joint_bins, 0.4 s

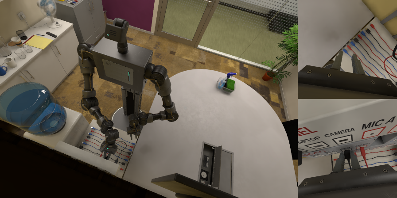R joints 40 -9 -67 67 9 -77 58, 604 93 983, 62 -1 -79, -1 -100 1, 19. L joints 9 34 -59 118 1 -92 94, 374 217 903, 38 19 -91, 54 -84 5, 29. Torso joints 942. Base. Camera 702 331 2128, -52 -8 -85, -33 94 11

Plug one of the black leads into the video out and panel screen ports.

127 129 128 130 128 128 128 67 128 128 128 128 128 128 128 67 128 128 128 128
